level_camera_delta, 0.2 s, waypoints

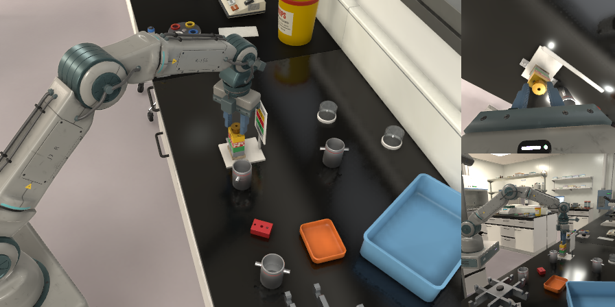R 9 829 895, -1 100 1, 82 2 -58, 37. Camera 937, 0 72 69, 100 1 0

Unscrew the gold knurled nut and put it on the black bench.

R501500499500523500500
